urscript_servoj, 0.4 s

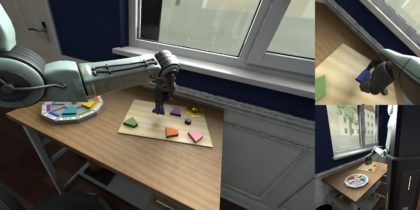R joints -8 4 92 27 -71 -50, 545 164 79, 0 -1 -100, 59 81 -1, 29, tips 20 22 148, 19 88 150, 8 52 78, -14 50 70. Torso joints 780. Camera 295 -327 440, 37 76 -54, 92 -37 10
servoj([-0.1344, 0.0774, 1.5975, 0.4712, -1.2368, -0.8691])
rq_move(191)
set_thumb([0.020, 0.022, 0.148])
set_index([0.019, 0.088, 0.150])
set_middle([0.008, 0.052, 0.078])
set_ring([-0.014, 0.050, 0.070])
set_torso([0.780])

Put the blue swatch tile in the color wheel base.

servoj([-0.2649, -0.0418, 1.7842, 0.3580, -1.2624, -0.6855])
rq_move(224)
set_thumb([0.021, 0.035, 0.146])
set_index([0.021, 0.076, 0.148])
set_middle([0.008, 0.053, 0.076])
set_ring([-0.014, 0.051, 0.068])
